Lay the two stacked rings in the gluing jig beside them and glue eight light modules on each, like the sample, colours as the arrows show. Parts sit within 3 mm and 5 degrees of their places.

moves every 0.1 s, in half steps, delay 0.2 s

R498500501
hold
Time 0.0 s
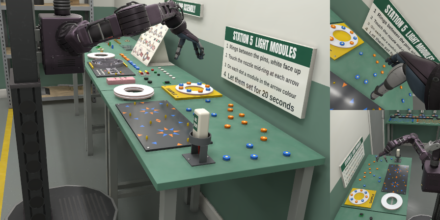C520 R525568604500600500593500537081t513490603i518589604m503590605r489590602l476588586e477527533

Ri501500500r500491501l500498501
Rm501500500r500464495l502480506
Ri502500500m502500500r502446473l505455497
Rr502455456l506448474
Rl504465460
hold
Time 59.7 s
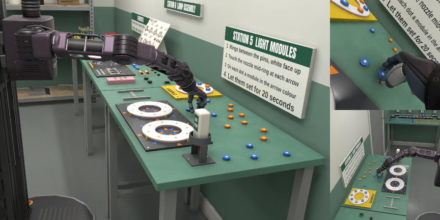C520 R535620601500600500587499550017t512523604i520553605m505553605r492534551l482533545e468551549

R390488478500480500500
R384496479500480502500r500501499l500501499
R384500479500480502500
R386500479500480502500
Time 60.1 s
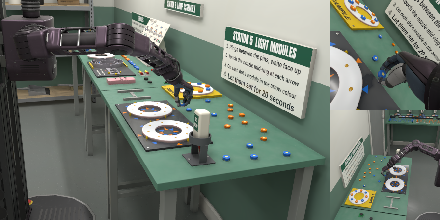C520 R519614597501600500581499559017t512523604i520553605m505553605r492534549l482534544e465541533

R384502477500478502500e476500437
R386504477500478502500r500501499e475502441
R402512481500482500500e480510454
R429524487500488500500
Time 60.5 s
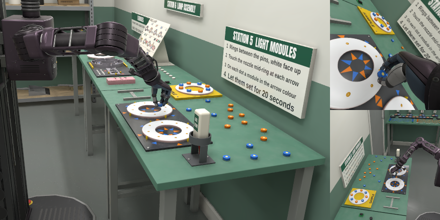C520 R496614593501600501572499569017t512523604i520553605m505553605r492535548l482535543e461540519

R461528493498494501500
R482528498
R494520501500498502500
hold
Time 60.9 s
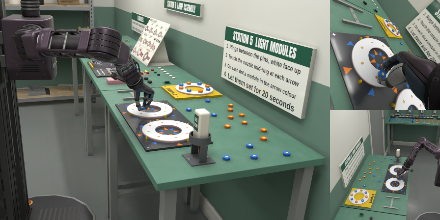C520 R481617590501600501566499576017t512523604i520553605m505553605r492535547l482535543e458543512

hold
hold
R500502500t501507499i499496499m500497499
R500504500t500501500i500499500m500499500
Rt500498500i500502500m500502500
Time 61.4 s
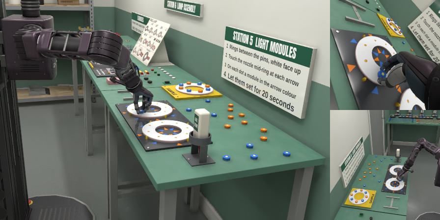C520 R480620589500600500565500576017t512523604i520553605m505553605r492535547l482535543e458545512

Rt500496500i500505500m500505500
R498498501t500490500i500512500m500512500r500500501l500500501
Rt500489500i500513500m500513500r500499504l500500503
R498494501t501493500i500509500m500509500r500499503l500499503
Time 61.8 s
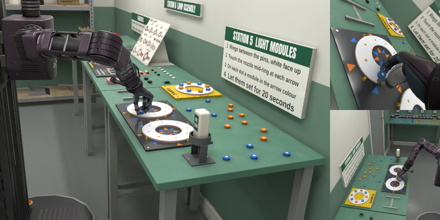C520 R481621589500600500565500576022t512521605i520555606m505555605r492535547l482535543e458545512

R498486500r500499505l501498505
R497472493r500499504l500499503
R494460482t500501500
R485456451500502500500l500500501
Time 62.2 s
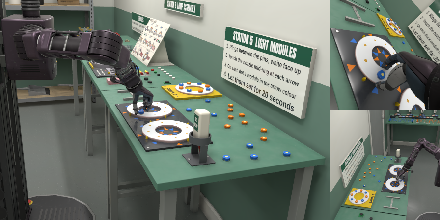C520 R480619589500600500565500576043t513511605i520567606m505567606r492534551l482534546e458544512

R476460420r500500502l501499502e435494411
R469474398500504500500e414522395
R467488389498506500500e398534392
R467496387498506500500e386538401
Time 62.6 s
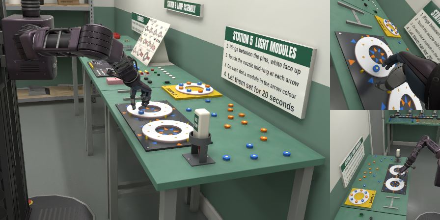C520 R478611580500600501566499575042t513512605i520567606m505567606r492534554l482533549e450540501

R467498387e375542413
R468498390500504500500
R469498388500506500500
R470498390
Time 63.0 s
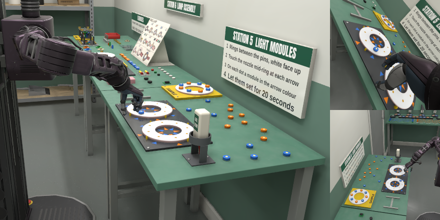C520 R472610557500600501568499573042t513512605i520567606m505567606r492534556l482533550e428548481

R471498395498504501500
R475500414498504501500
R482500438
R491500469
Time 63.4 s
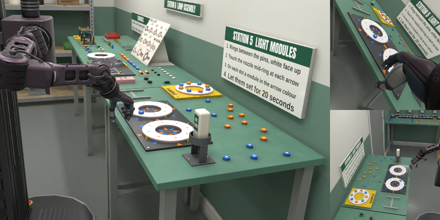C520 R465609534501600501571499571042t513512605i520567606m505567606r492534556l482533550e402555472

R498500491
hold
hold
hold
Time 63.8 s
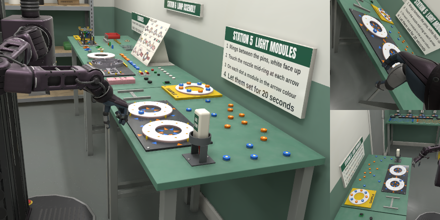C520 R463609526500600501571499570042t513512605i520567606m505567606r492534556l482533550e393557472

hold
hold
R503500503
hold
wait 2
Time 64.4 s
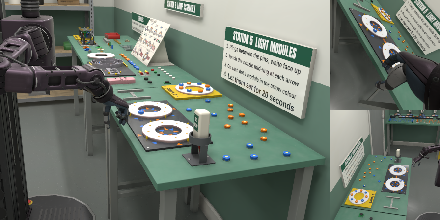C520 R463609526500600500571500570042t513512605i520567606m505567606r492534556l482533550e393557472

R500498502
R500490502e498498501
R500476502e496480499
R501460502e498466500
R500448502e498458500
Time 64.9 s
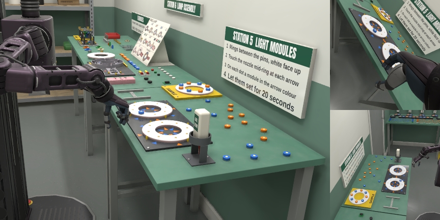C520 R463609526500600500571500570042t513512605i520567606m505567606r492534556l482533550e393557472

R500446502e498456500
R500460502e498462500
R501466502e498466500
R501460502e498460500
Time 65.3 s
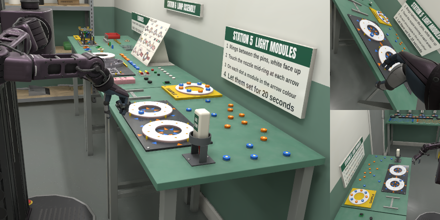C520 R463599526500600500571500570042t513512605i520567606m505567606r492534556l482533550e393549472

R500454502e498454500
R500458502e498458500
R500464502e498460500
R501474502e500462500
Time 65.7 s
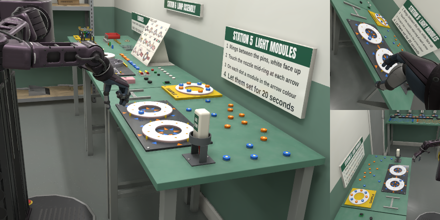C520 R463591526500600500571500570042t513512605i520567606m505567606r492534556l482533550e393541472

hold
hold
hold
hold
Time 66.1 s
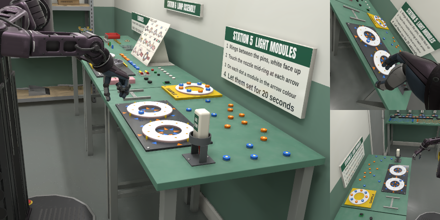C520 R463586526500600500571500570042t513512605i520567606m505567606r492534556l482533550e393534472

hold
hold
B505498502
B515495507
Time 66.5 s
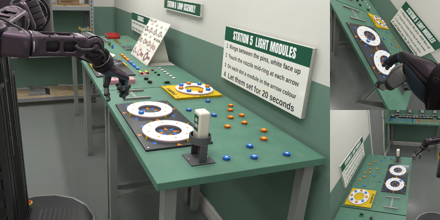C520 R463586526500600500571500570042t513512605i520567606m505567606r492534556l482533550e393535472

R504502501 B528490512
B539486517
B548483521
B554482525
